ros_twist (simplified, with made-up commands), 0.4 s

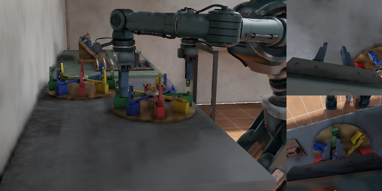R 298 -115 136, 0 -1 -100, -19 98 -1, 12. L 520 303 171, 1 0 -100, 24 -97 0, 40. Base. Camera 406 1376 427, 5 -97 -24, -100 -5 0

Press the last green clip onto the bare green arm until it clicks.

right_twist: {linear: {x: -0.001, y: 0.009, z: -0.016}, angular: {x: 0.01, y: 0.00, z: 0.03}}
right_gripper: {position: 0.000}
left_twist: {linear: {x: 0.000, y: 0.000, z: 0.000}, angular: {x: 0.00, y: 0.00, z: 0.00}}
left_gripper: {position: 0.040}
cmd_vel: {linear: {x: 0.000, y: 0.000}, angular: {z: 0.000}}
